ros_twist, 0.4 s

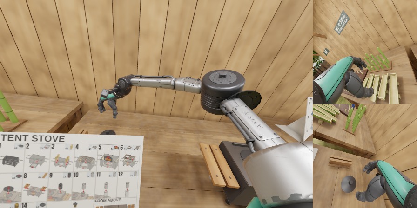R 707 -121 197, 2 2 -100, 85 53 2, 67, tips 15 6 124, 24 87 125, 6 88 125, -10 40 66, -21 39 60. L 558 419 377, 48 -1 -88, -88 0 -48, 66, tips 15 -6 124, 24 -87 125, 6 -87 125, -10 -40 66, -22 -39 60. Base. Head -31 17. Camera 195 -49 552, 71 -50 -49, -51 -85 13

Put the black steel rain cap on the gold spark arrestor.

right_twist: {linear: {x: 0.046, y: 0.016, z: -0.156}, angular: {x: -0.05, y: 0.06, z: -0.07}}
right_gripper: {position: 0.067}
right_thumb: {thumb_x: 0.000, thumb_y: 0.000, thumb_z: 0.000}
right_index: {index_x: 0.000, index_y: 0.000, index_z: 0.000}
right_middle: {middle_x: 0.000, middle_y: 0.000, middle_z: 0.000}
right_ring: {ring_x: 0.000, ring_y: 0.000, ring_z: 0.000}
right_little: {little_x: 0.000, little_y: 0.000, little_z: 0.000}
left_twist: {linear: {x: 0.000, y: 0.000, z: 0.000}, angular: {x: 0.00, y: 0.00, z: 0.00}}
left_gripper: {position: 0.066}
left_thumb: {thumb_x: 0.000, thumb_y: 0.000, thumb_z: 0.000}
left_index: {index_x: 0.000, index_y: 0.000, index_z: 0.000}
left_middle: {middle_x: 0.000, middle_y: 0.000, middle_z: 0.000}
left_ring: {ring_x: 0.000, ring_y: 0.000, ring_z: 0.000}
left_little: {little_x: 0.000, little_y: 0.000, little_z: 0.000}
cmd_vel: {linear: {x: 0.000, y: 0.000}, angular: {z: 0.000}}
head: {pan: 0.00, tilt: 0.00}
